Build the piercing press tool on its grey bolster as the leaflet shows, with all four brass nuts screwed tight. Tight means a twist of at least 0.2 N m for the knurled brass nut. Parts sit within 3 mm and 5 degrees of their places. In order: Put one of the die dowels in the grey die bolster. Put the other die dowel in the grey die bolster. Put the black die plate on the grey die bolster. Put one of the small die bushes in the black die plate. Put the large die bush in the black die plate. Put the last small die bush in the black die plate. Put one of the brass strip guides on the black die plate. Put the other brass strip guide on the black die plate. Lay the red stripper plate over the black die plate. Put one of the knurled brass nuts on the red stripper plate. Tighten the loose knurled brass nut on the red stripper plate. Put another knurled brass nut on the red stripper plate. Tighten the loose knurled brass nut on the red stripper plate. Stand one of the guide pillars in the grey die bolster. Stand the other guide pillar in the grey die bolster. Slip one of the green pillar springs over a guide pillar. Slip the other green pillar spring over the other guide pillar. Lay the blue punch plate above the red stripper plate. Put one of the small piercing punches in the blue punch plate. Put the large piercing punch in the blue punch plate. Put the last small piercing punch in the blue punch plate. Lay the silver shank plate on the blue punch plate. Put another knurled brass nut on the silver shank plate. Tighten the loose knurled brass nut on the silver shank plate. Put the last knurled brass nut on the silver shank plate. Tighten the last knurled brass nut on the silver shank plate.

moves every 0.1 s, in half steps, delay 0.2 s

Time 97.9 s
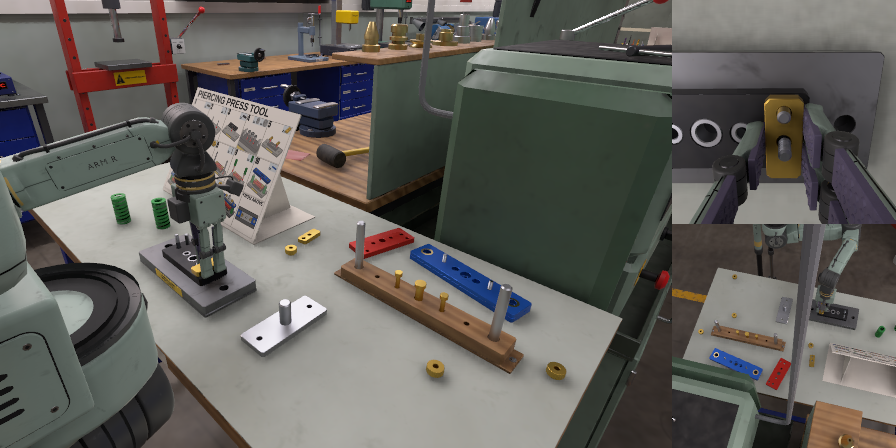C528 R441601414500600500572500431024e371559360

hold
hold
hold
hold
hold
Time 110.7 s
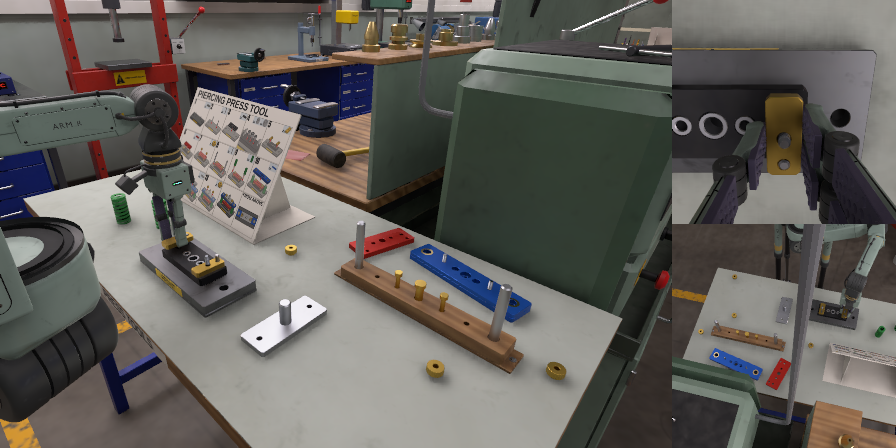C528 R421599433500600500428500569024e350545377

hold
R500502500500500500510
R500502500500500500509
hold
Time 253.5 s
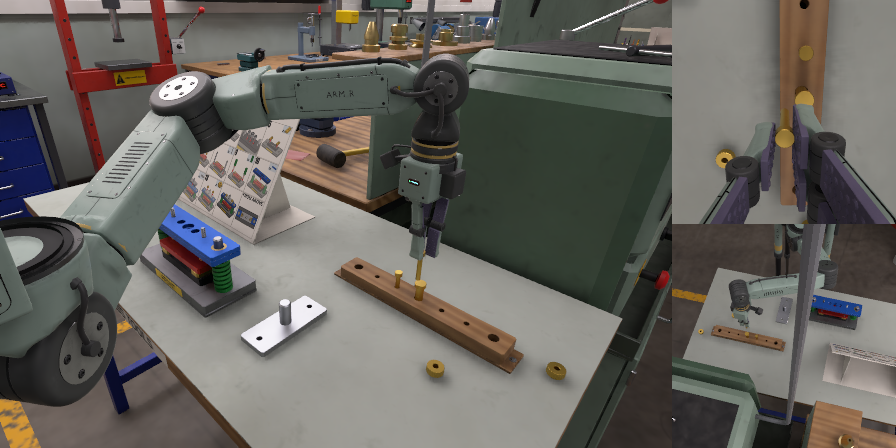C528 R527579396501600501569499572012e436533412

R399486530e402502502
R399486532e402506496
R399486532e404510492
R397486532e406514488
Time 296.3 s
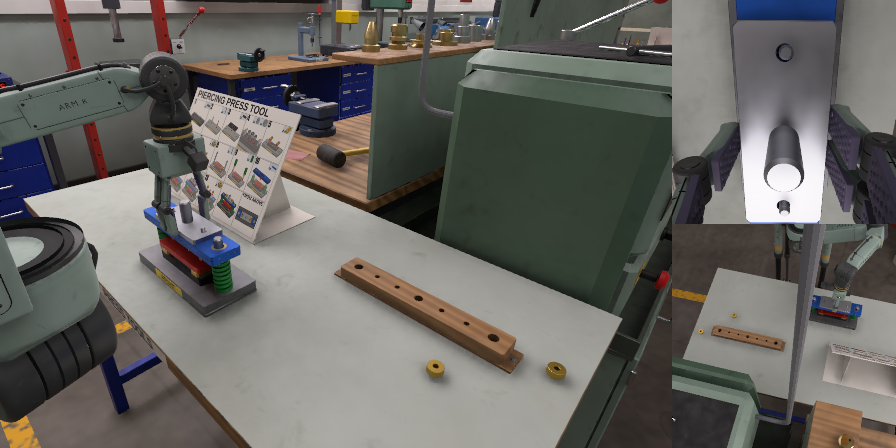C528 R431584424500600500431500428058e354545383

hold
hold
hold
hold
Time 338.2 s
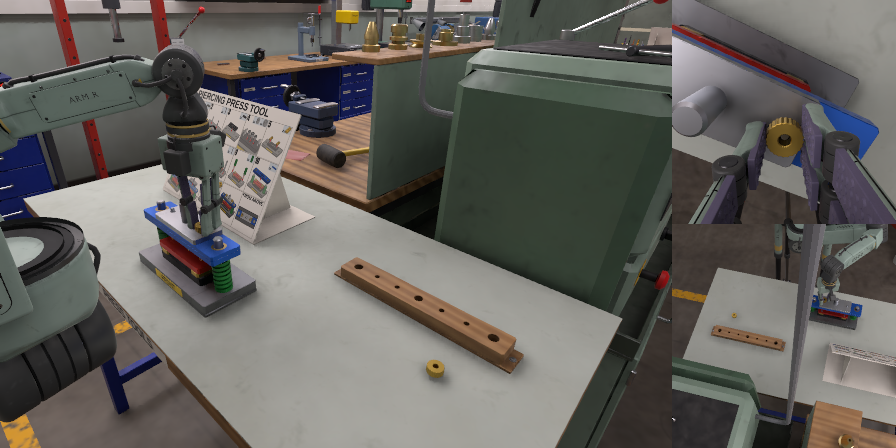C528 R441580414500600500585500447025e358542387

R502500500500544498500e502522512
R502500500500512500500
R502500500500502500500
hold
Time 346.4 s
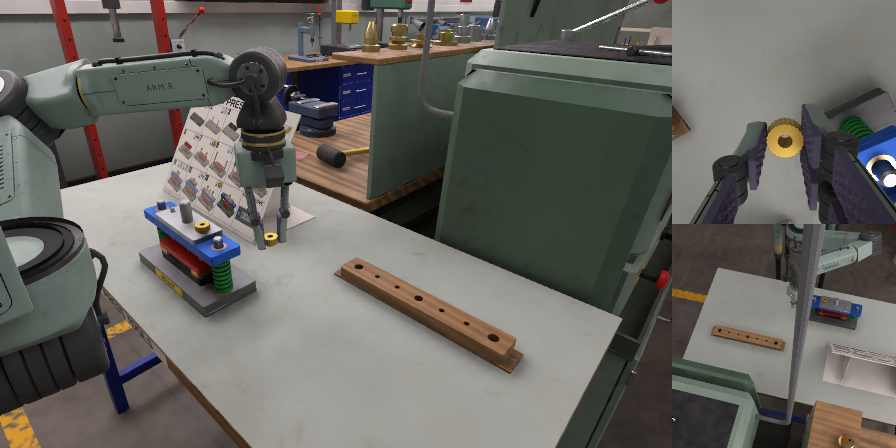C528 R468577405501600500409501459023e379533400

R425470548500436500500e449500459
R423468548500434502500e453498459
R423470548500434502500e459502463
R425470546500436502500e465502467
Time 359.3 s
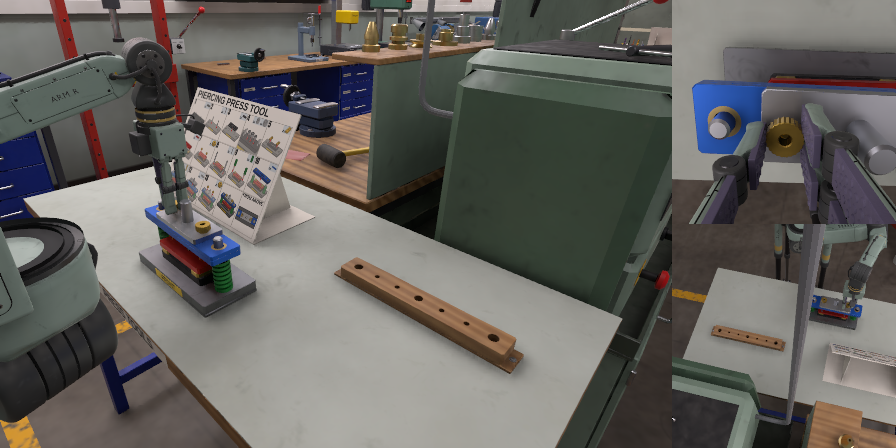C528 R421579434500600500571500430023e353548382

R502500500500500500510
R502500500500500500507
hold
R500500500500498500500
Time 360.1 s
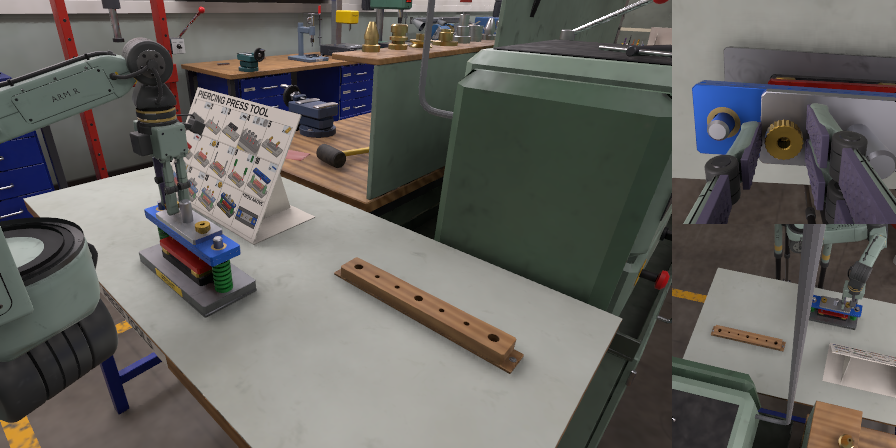C528 R422579434500600500586500449031e353545381

R498500500500390498500e503452472
R500498500500392500500e502478488
R500500500500392500500
R500500500500390500500e498502500
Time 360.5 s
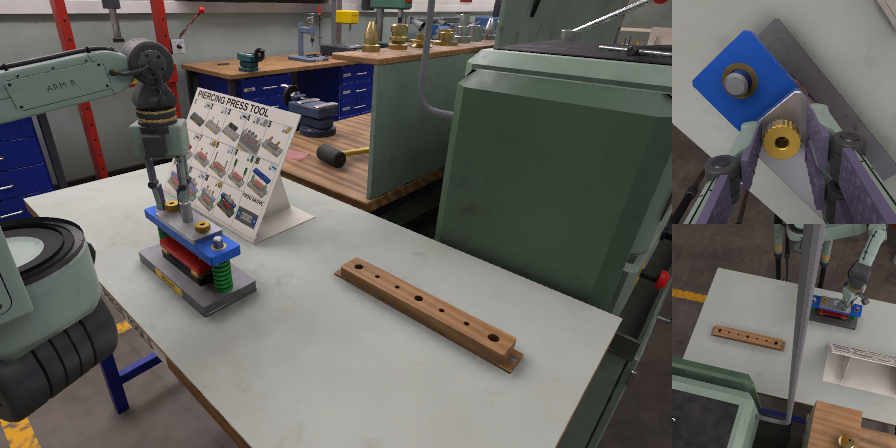C528 R422579433500600500596500528031e354537377

R500500498500392500500e498508502
R500500500500390500500e498504500
R500500500500390500500e498506502
R500500500500390500500
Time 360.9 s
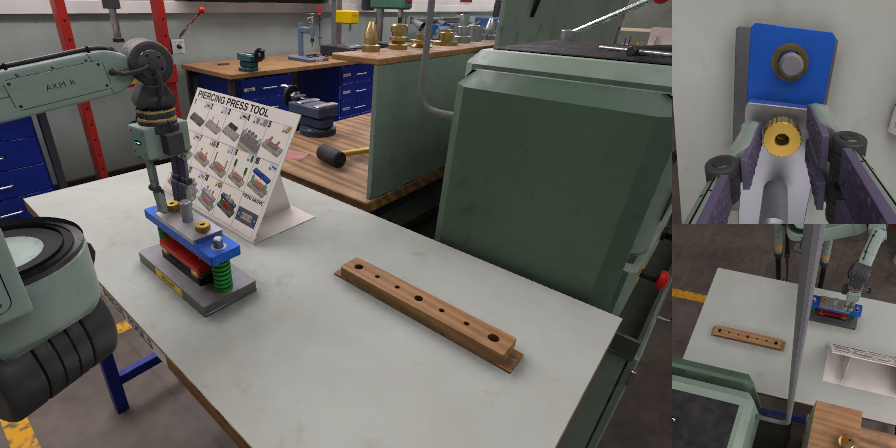C528 R422580433500600500544500590031e354537377

R500500500500390500500e500498498
R500498500500390500500e500498498
R500500502500390500500e500504502
R500500500500390500500e500502502
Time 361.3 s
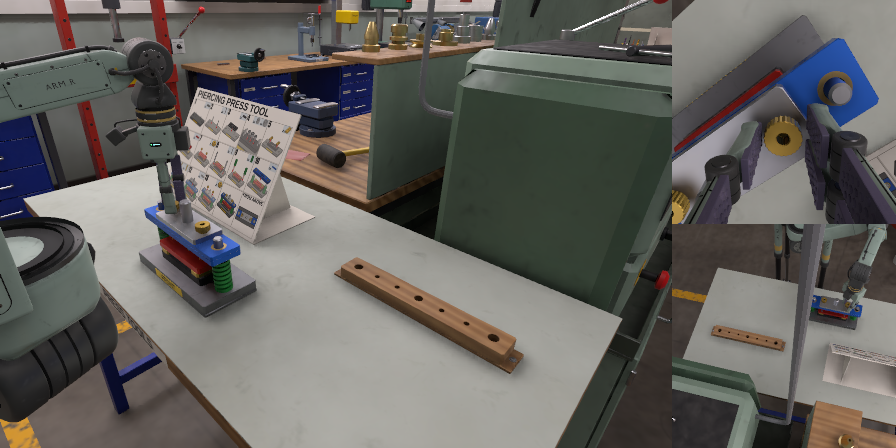C528 R422579433500600500464500593031e354536377

R500500500500390500500e498502500
R500500500500390500500e498508504
R500500500500392500500
R500500500500390500500e500496498
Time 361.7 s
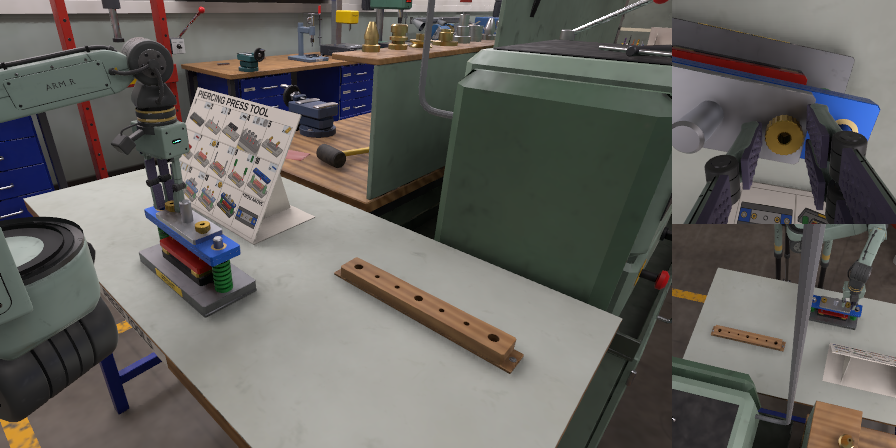C528 R421579434500600500407500536031e353537377

R500500500500390500500e500498498
R500502500500390498500e500506502
R500500500500392500500e498506502
R500500500500392500500e500500502
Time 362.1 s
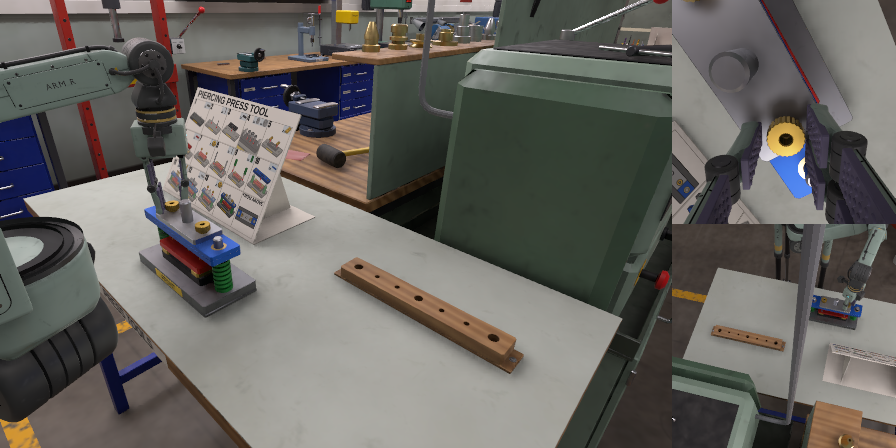C528 R422579434500600500411500455031e354537377

R500500500500392500500e500504502
R500500500500390500500
R500500500500392500500e502492496
R500498500500390500500e500498500
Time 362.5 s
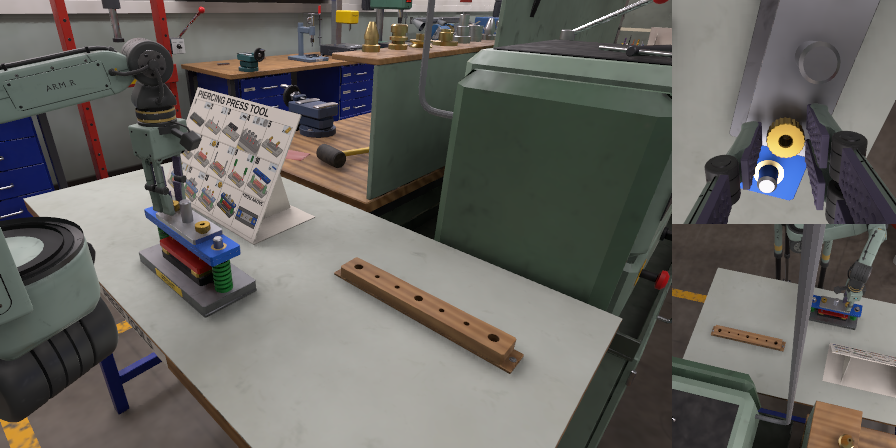C528 R422580434500600500473500404031e354536377

R500500500500416500500e498506502
R500500500500460500500
hold
hold
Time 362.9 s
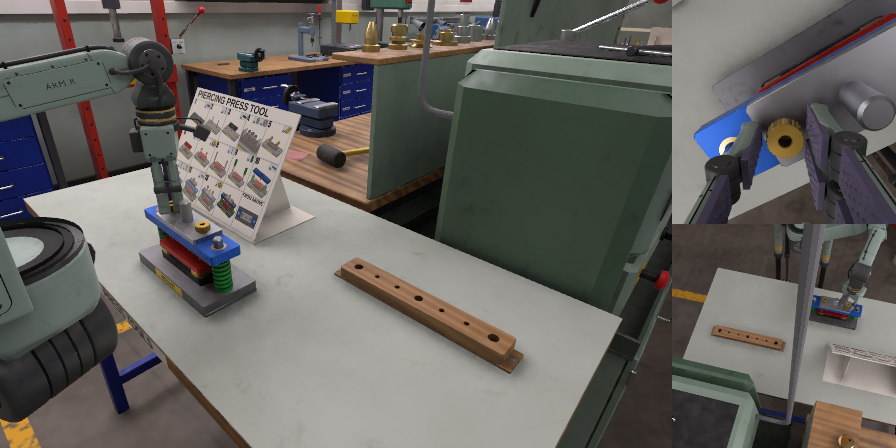C528 R422579433500600500532500405031e354536377

hold
R500500500500502500469
hold
R500500500500500500500
hold
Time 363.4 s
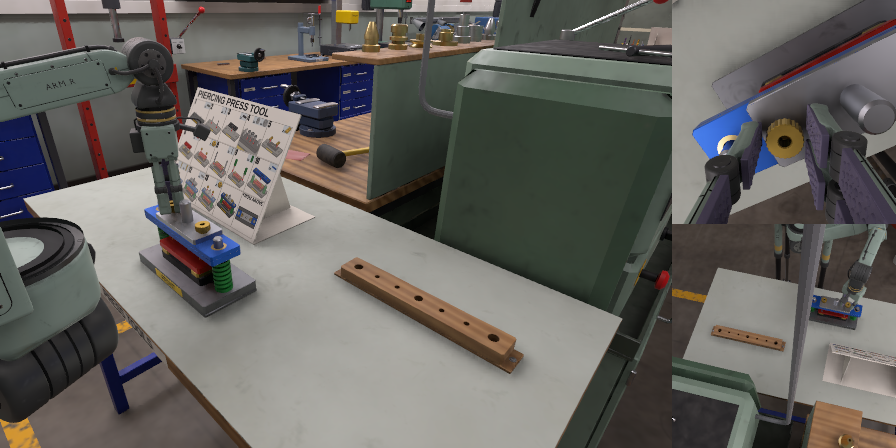C528 R422579433500600500531500405028e354536377

hold
hold
R500500502500524500500
R500500502500568500500
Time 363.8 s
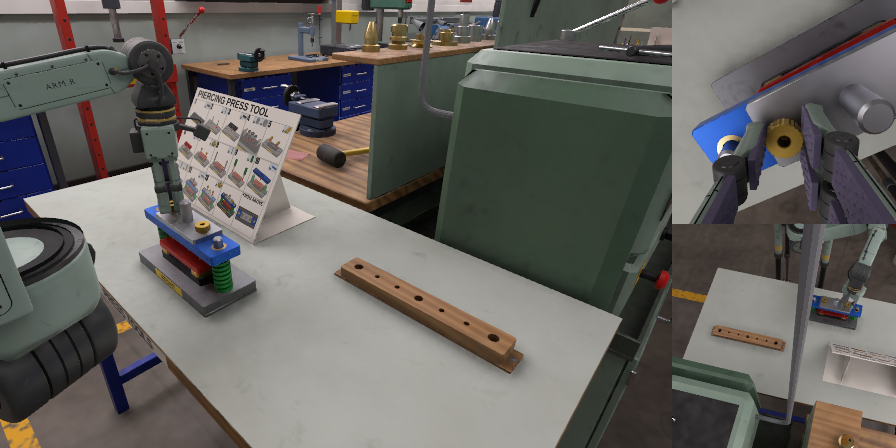C528 R422579433500600500531500405023e354536377

R500500502500598500500e494540520
R500500502500608500500e498514508
R500500502500612500500e498508504
R500500502502612500500e498502498
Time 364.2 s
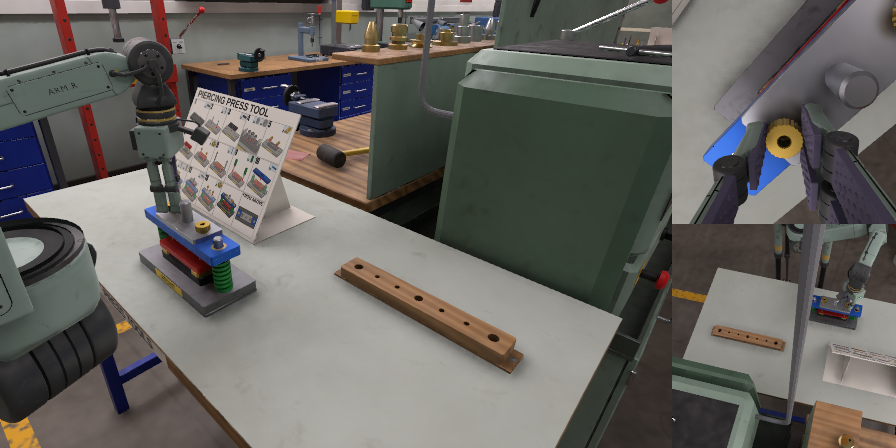C528 R422579433500600500479500402023e353542380

R500500502502612500500e500496496
R500500502500610500500e500498498
R500500504500612500500e498502500
R500500504502608498500e498504500
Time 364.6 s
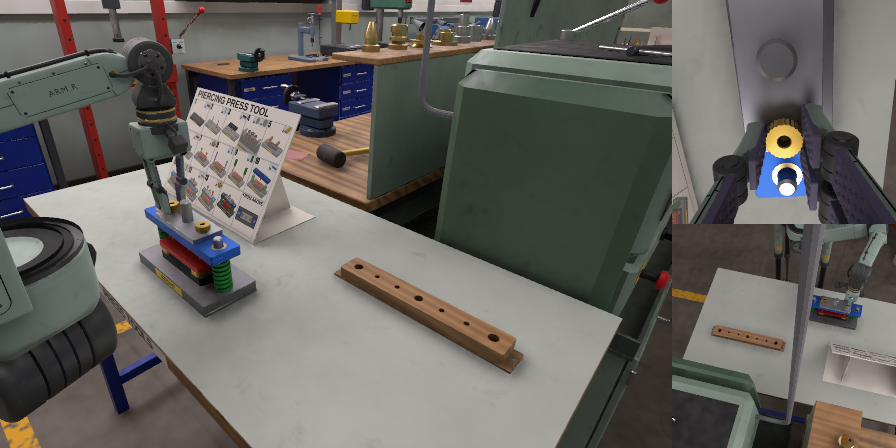C528 R422579433500600500413500451023e353542380

R500502502502612498500e498496494
R500502502502612500500e498502498
R500502502500610500500e500500500
R502500504500612500500e500506504
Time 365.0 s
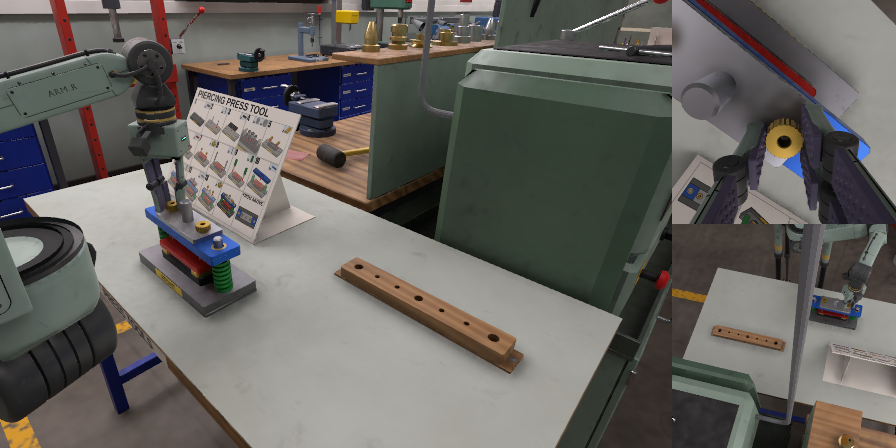C528 R421579433500600500405500530023e353542379

R502502502500612500500e500502502
R502502502502610500500e500502502
R502502502502610500500e500494496
R502502502500612500500e500504502
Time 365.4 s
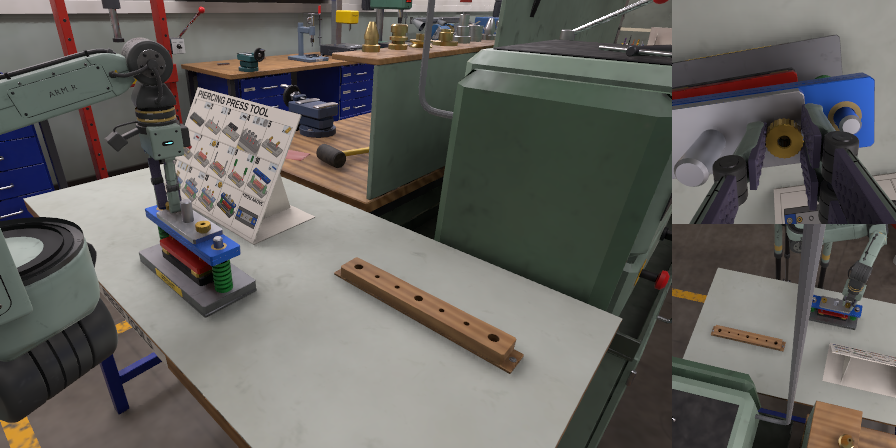C528 R421579433500600499458500591023e353543380

R502500500500612500500e500502500
R502500500500610498500e498498496
R502502500500612498500e498500498
R502500500500612500500e500502502
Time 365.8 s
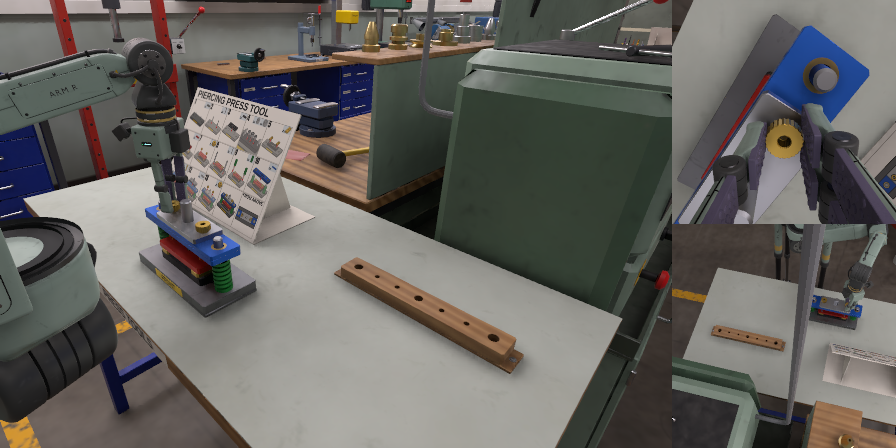C528 R421579434500600500538500592023e353542380

R502500500500614500500e500502502
R502500500500610500500e500494496
R502500500500612500500e500500500
R502500500500608500500e500500500
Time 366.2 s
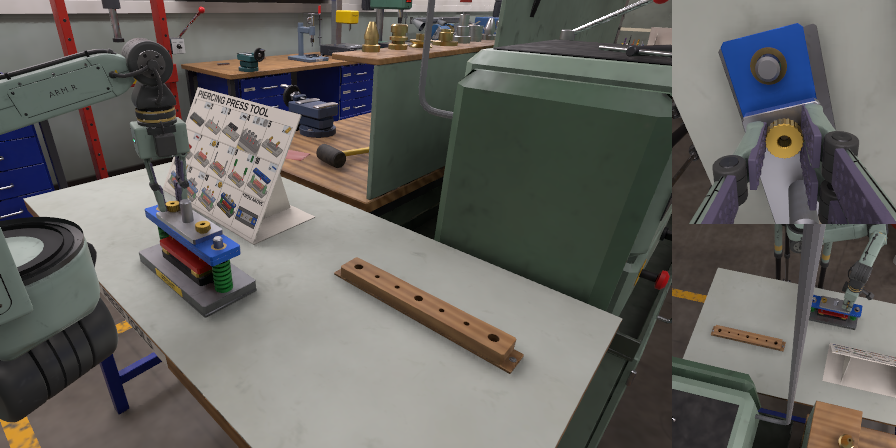C528 R421580434500600500595500533023e353542380

R502500500500610500500e500506504
R502500500500612500500e498524512
R502500500500586500500
R500500500500538500500
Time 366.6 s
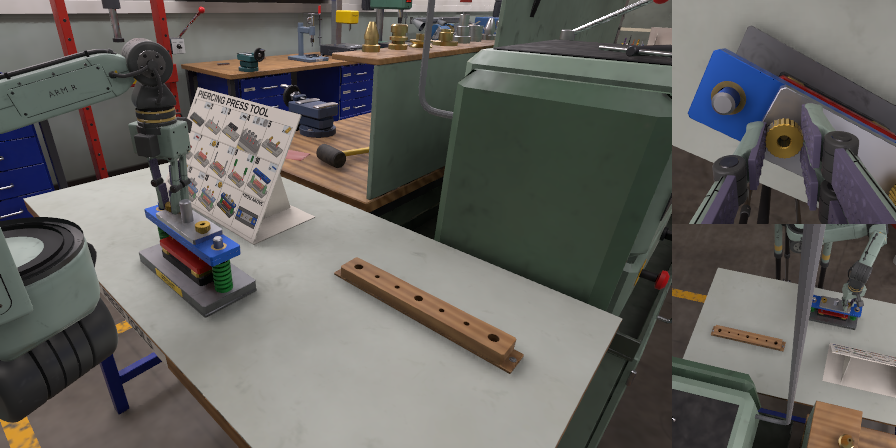C528 R421580434500600500588500452023e353545381

hold
R500500500500500500500
hold
R500500500500500500510
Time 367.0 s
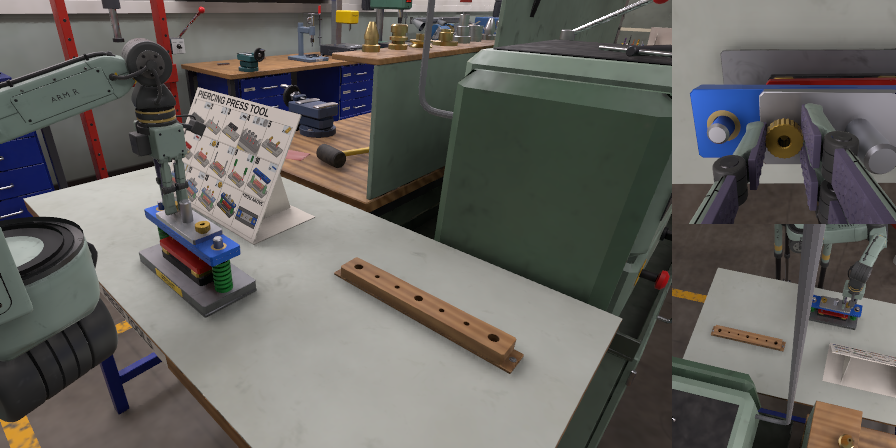C528 R421580433500600500571500430023e353547382

R500500500500500500507
hold
hold
R500500500500476500500e500488494
R500500500500432500500e502466484
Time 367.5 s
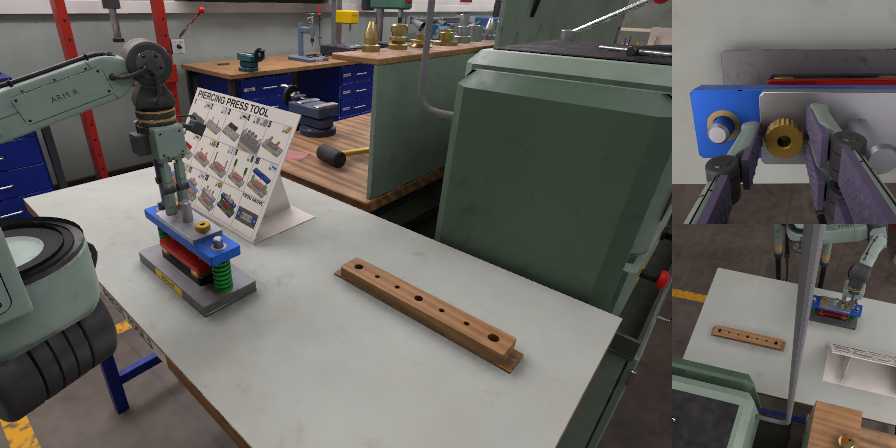C528 R421580433500600500571500430030e353547382

R500500500500400500500
R500500500500392500500e503456478
R500500500500392500500
R500500500500390500500e502482490
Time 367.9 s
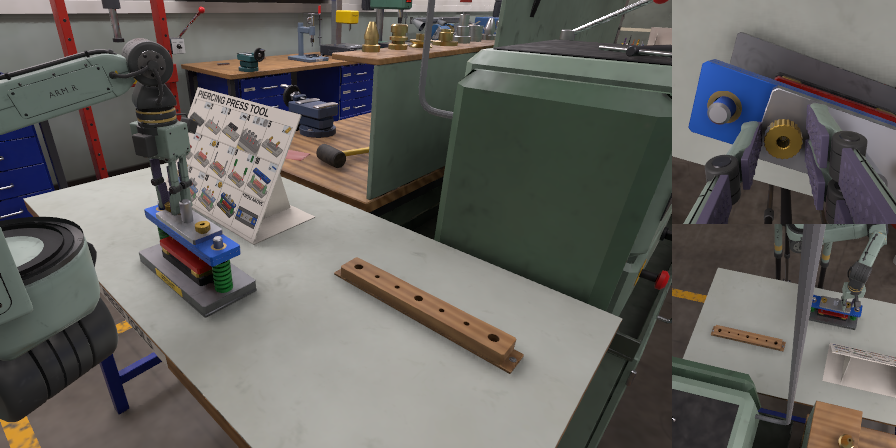C528 R422580434500600500597500477030e353539378

R500500500500390498500e500500498
R500500500500392500500e500498498
R500500500500390500500e498506502
R500500500500392500500
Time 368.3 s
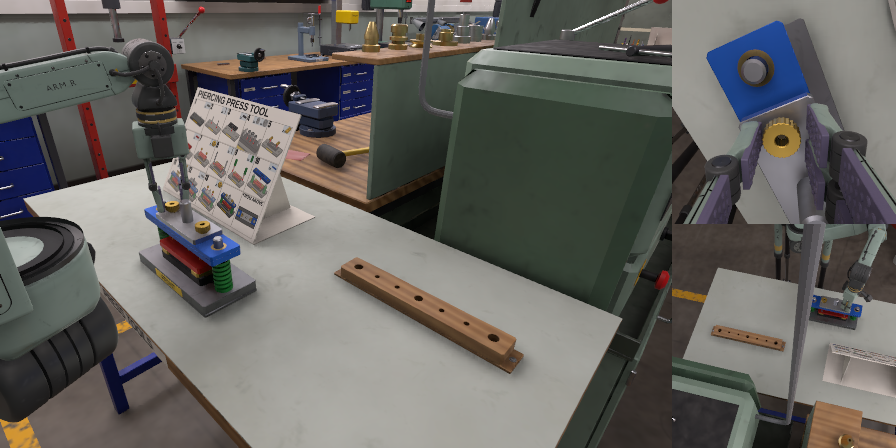C528 R422580434500600500582500557030e354537377

R500500500500392500500e500498498
R500498500500390500500e500498498
R500500500500394500500e500504502
R500500500500390500500e500502502
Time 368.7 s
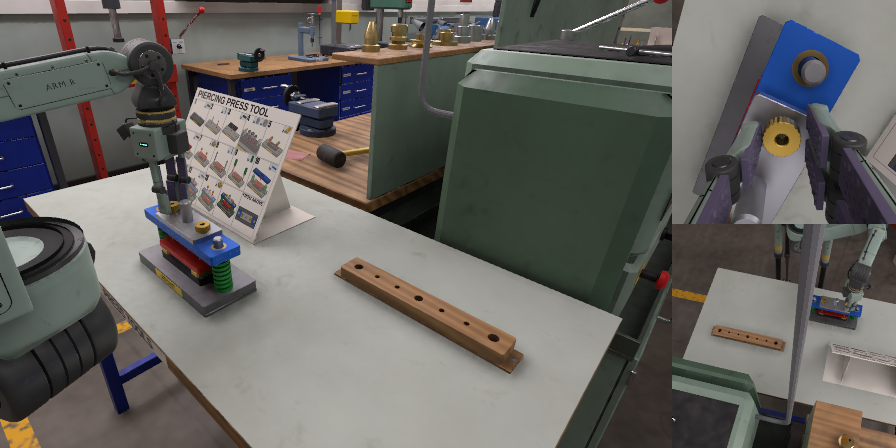C528 R422580433500600500514500599030e354536377

R500500500500392500500e500500502
R500500500500392500500e498508504
R500500500500392500500
R500500500500392500500e500496498
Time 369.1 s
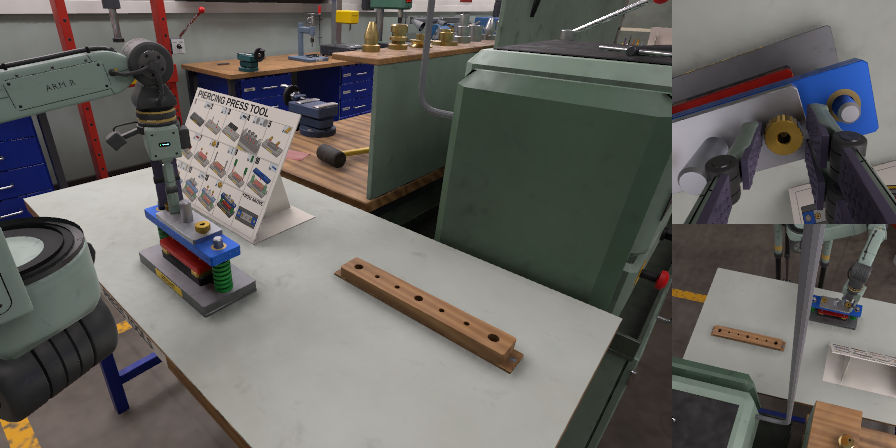C528 R421580433500600500436500577030e353537377

R500500500500392500500e500498498
R500502500500390498500e500504502
R500500502500388500500e500504502
R500500500500392500500e500502502
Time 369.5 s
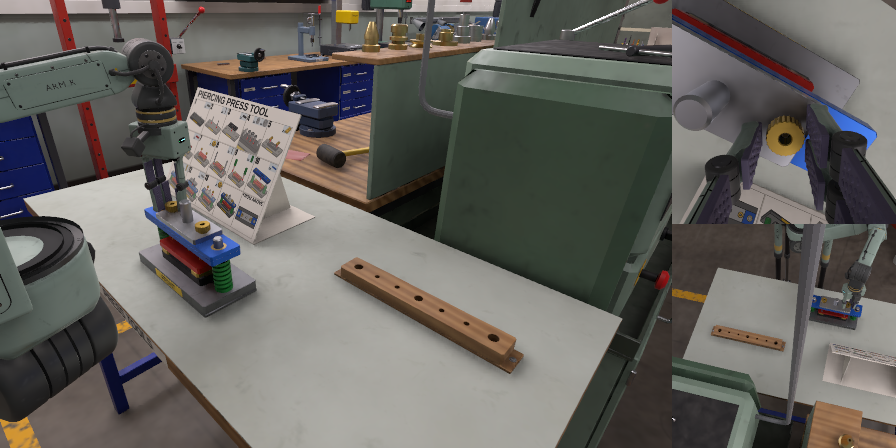C528 R422580433500600500400500505030e353537377

R500500500500392500500e498506502
R500500500500390500500
R500500500500392500500e500498498
R500498500500390500500e498500498
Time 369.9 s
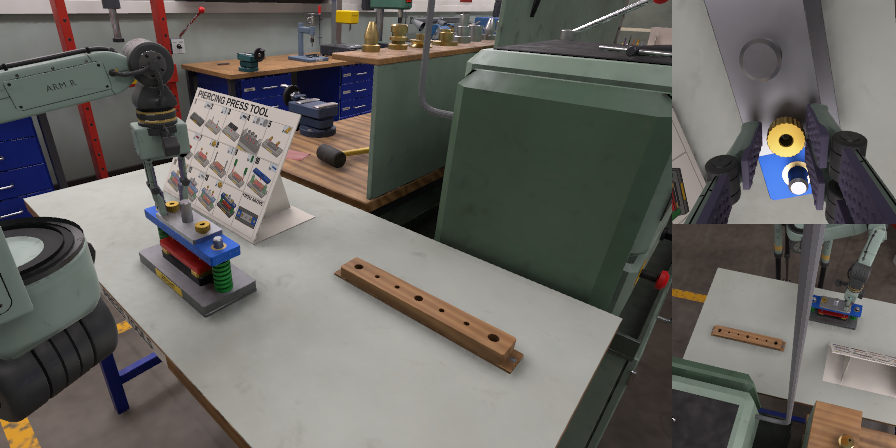C528 R422580434500600500428500430030e354536377

R500500500500392498500e498506502
R500500500500392500500e500500500
R500502500500414500500
R500500500500460500500
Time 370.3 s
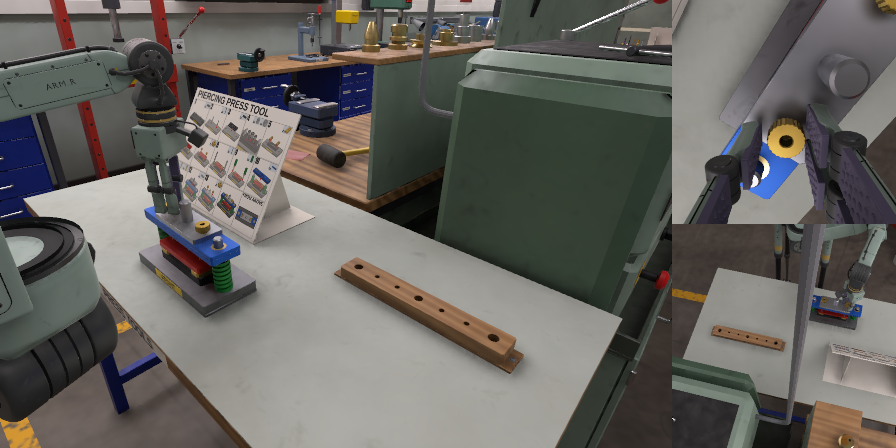C528 R422580433500600500504500400030e354536377

hold
hold
R500500500500500500470
hold
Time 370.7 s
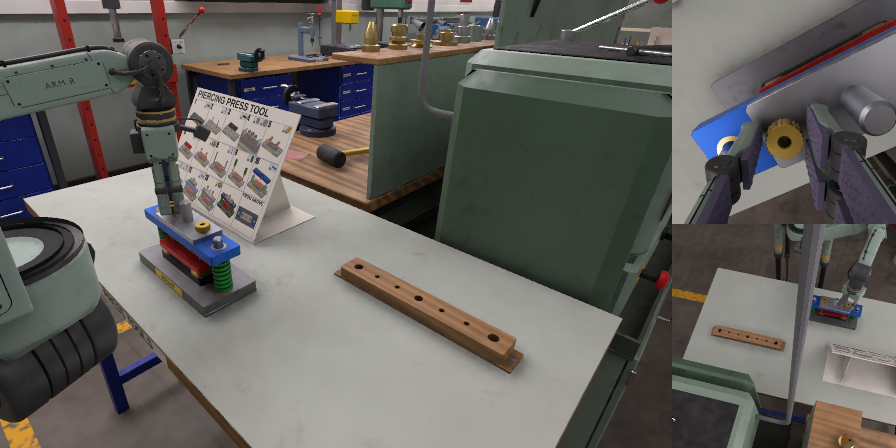C528 R422580434500600500532500405030e354535376

hold
hold
hold
hold
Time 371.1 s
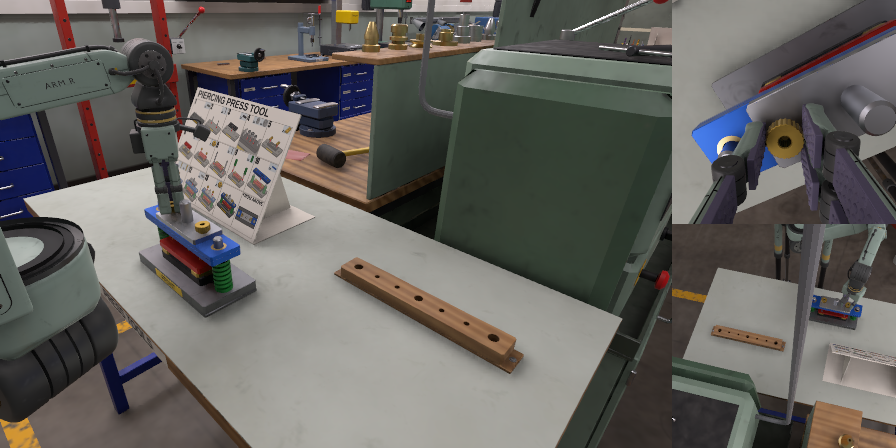C528 R422580434500600500532500405024e354535376

R500500500500508500500
R500500500500546500500
R500500500500588500500
R500500500500606500500e497542522
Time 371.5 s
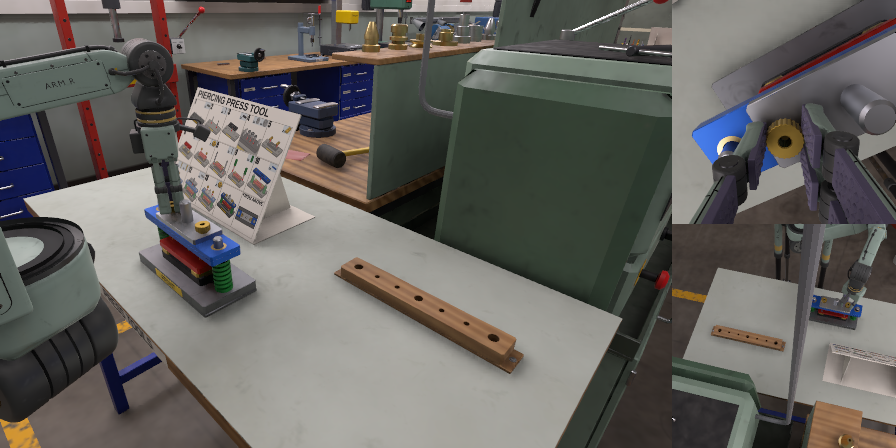C528 R421580433500600500525500403024e353537377

R500500500500608500500e498516508
R500500502500610500500e500506504
R500500502500610500500e500500500
R500500502500608500500e500494496
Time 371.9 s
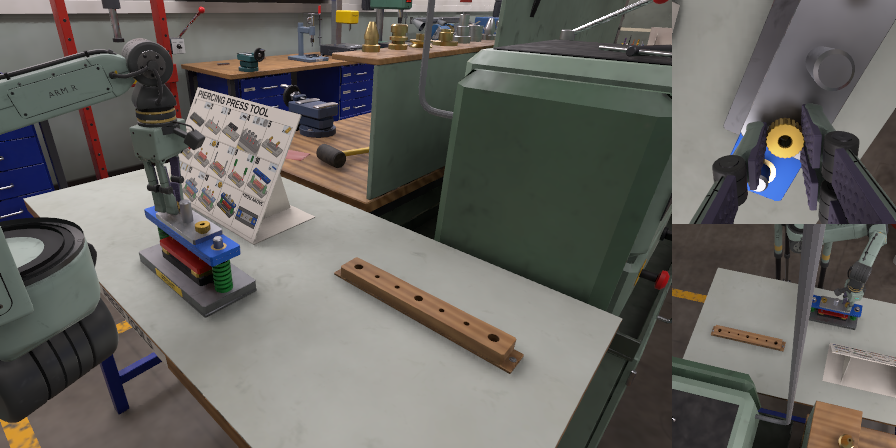C528 R422580433500600500449500414023e353543380

R500500502500608500500e500500500
R500500502502608500500e500500500
R500500502502610500500e498502500
R500500502500608500500e500492496
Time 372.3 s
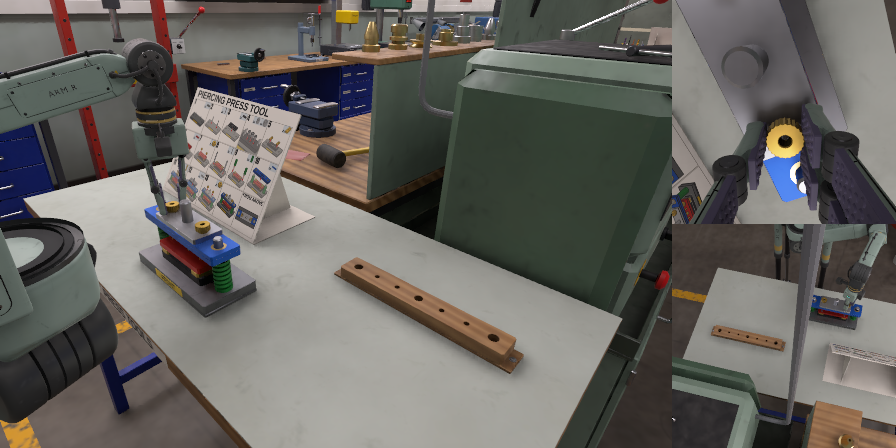C528 R422580433500600500402500480023e353542380

R500500504500608500500e500502502
R500500504502608500500e500500500
R500500504502610500500e498508502
R500500502500608500500e500500500
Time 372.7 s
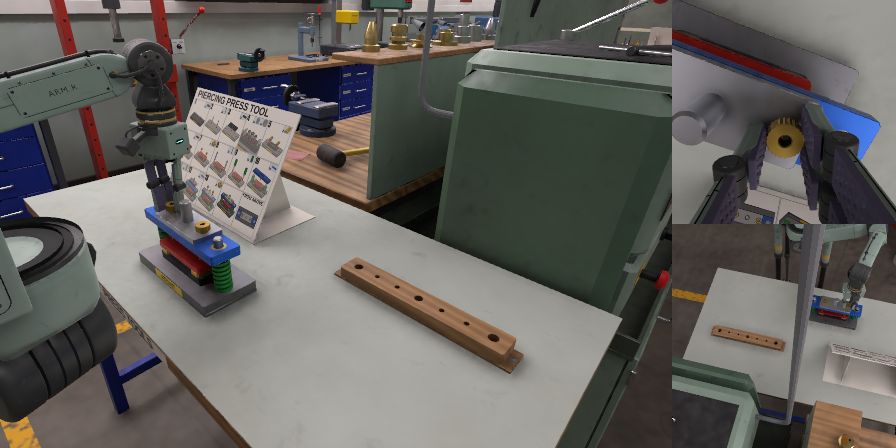C528 R422580433500600500419500559023e353542380

R500500502500608500500e500498498
R500500502502608500500e500494496
R500500502502610500500e498504500
R502500502502608500500e500500500
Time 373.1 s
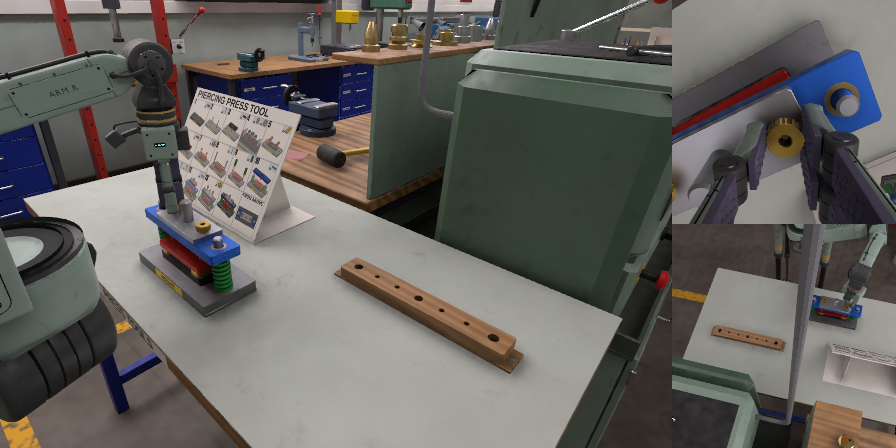C528 R421580433500600499489501599023e353542380

R502500502500608498500e500494496
R502500502500608498500e498500498
R502500502502610498500e498504500
R502500502502610500500e500504502
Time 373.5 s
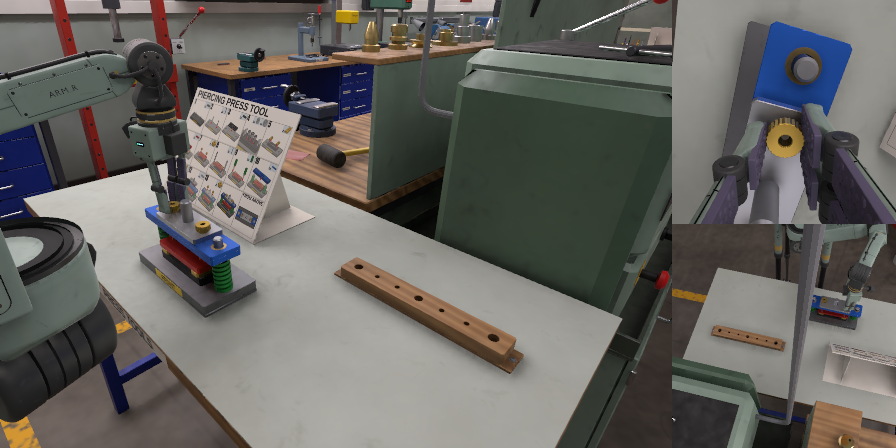C528 R421580433500600499566501575023e353542380

R502500500502610500500e500494496
R502500500500610498500e500504502
R502500500500610500500e500506504
R502500500500608500500e500506504
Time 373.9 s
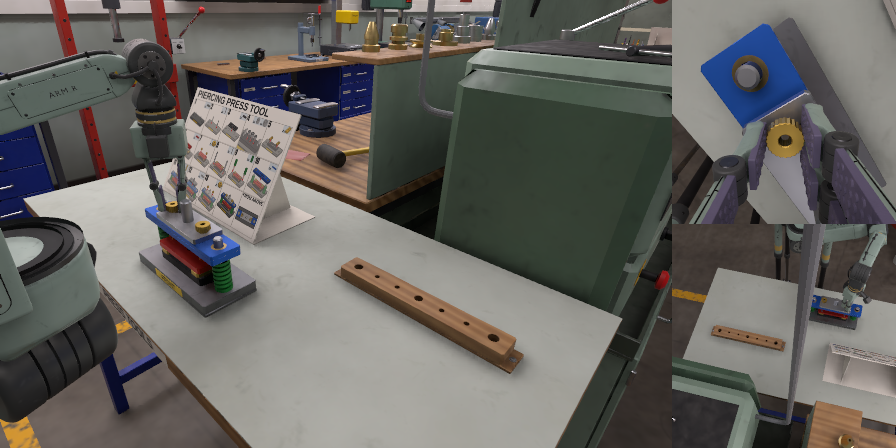C528 R421580434500600500600500502023e353543380

R502500500500602500500e500518510
R502500500500566500500
hold
hold
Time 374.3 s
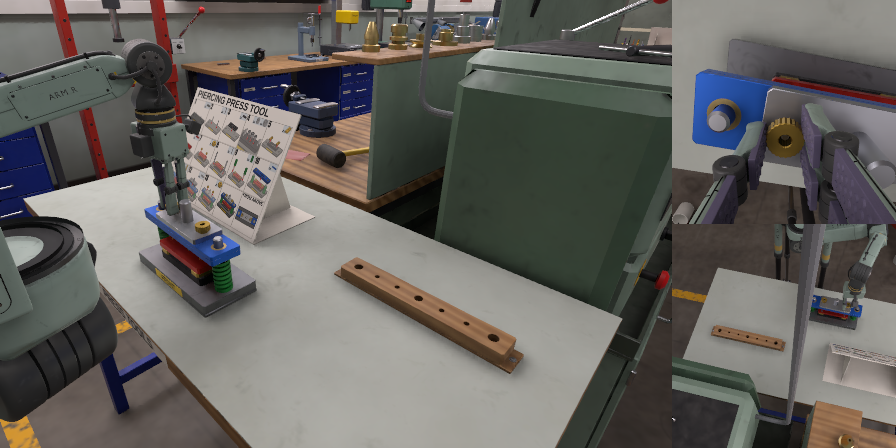C528 R421580434500600500574500433023e353546381

hold
R502500500500500500510
R502500500500500500507
hold
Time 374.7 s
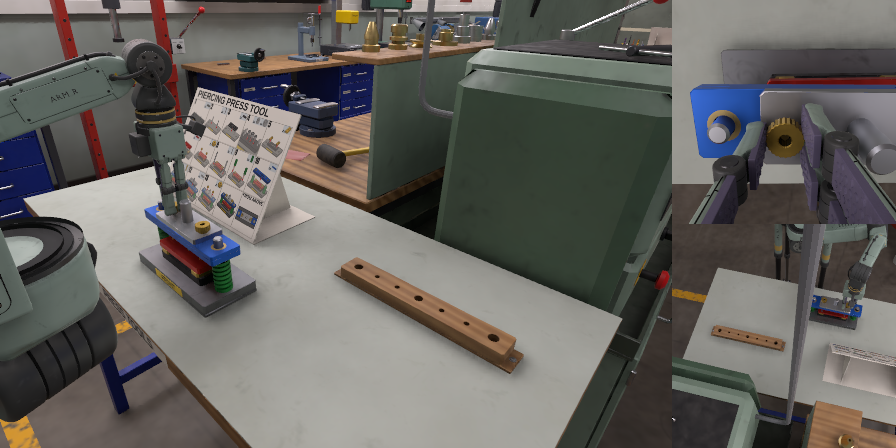C528 R421580434500600500571500430024e353546382

hold
R500500500500474500500e500488494
R500500500500428500500e500470484
R500500500500396500500e501456476
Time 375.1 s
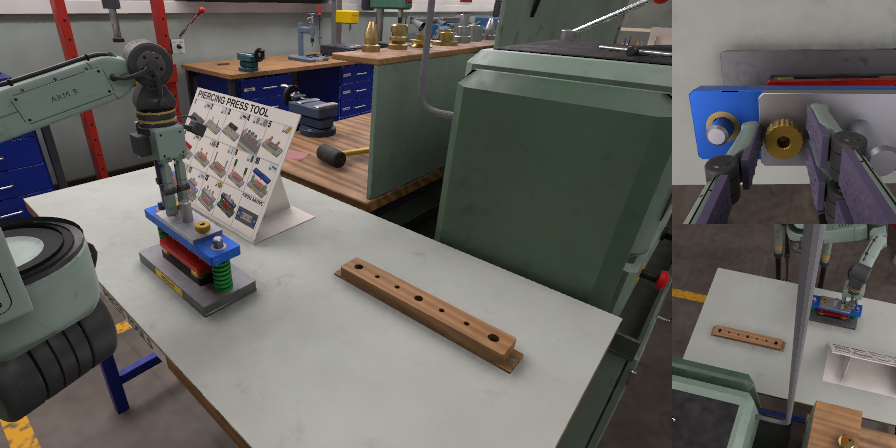C528 R422580434500600500576500435031e353545381

R498500500500388500500e503452474
R500500500500386500500e502478488
R500500500500386500500
R500500500500386498500e498502498
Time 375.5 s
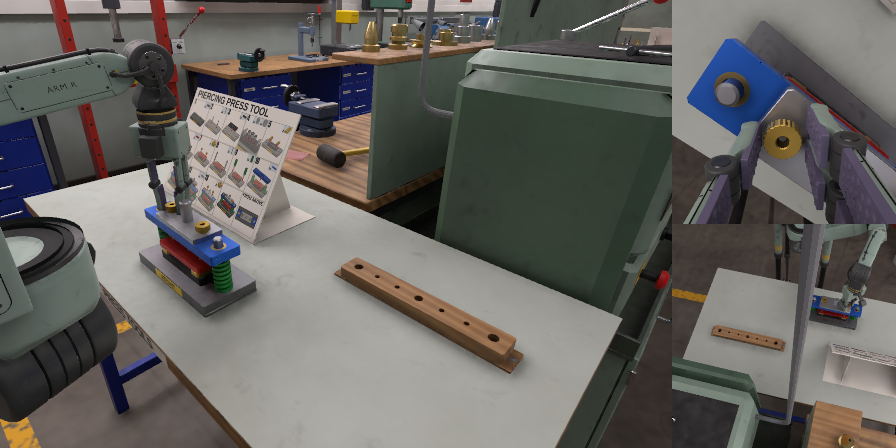C528 R422580433500600500599500510031e353537377

R500498500500388500500e498504500
R500500500500388500500e500500500
R500500500500388500500e500504502
R500500500500386500500
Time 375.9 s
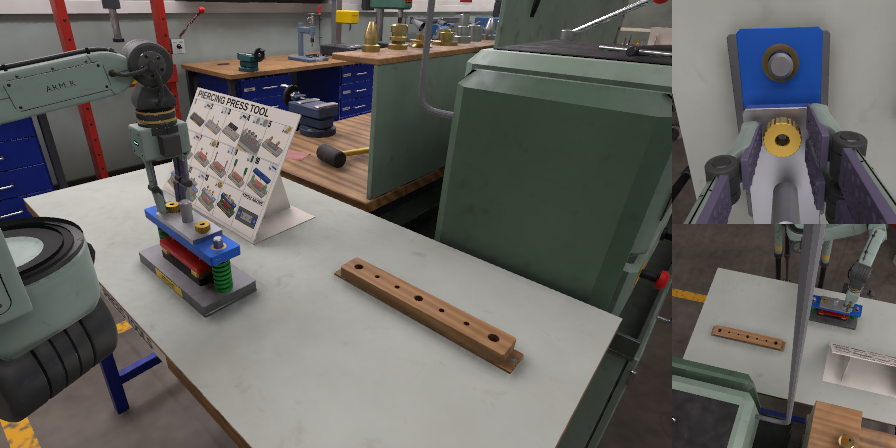C528 R422580434500600500557500582031e353537377

R500500500500388500500e500502502
R500500500500388500500
R500502500500388500500e500502502
R500500500500388500500e500506504
